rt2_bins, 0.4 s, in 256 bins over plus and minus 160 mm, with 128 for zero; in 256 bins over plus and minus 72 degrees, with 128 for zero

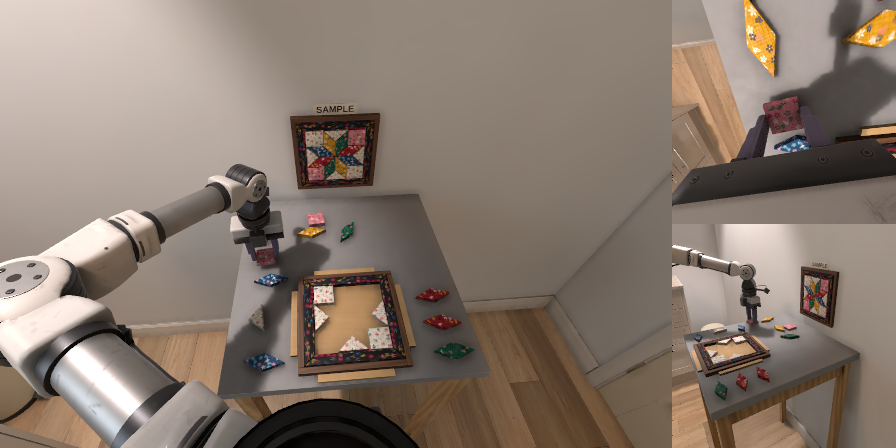R 751 133 33, 1 0 -100, 11 -99 0, 44. Base. Head -4 46. Camera 251 -6 640, 70 -5 -72, -8 -100 0

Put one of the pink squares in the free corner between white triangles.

0 80 100 144 128 129 125 164 128 128 128 128 128
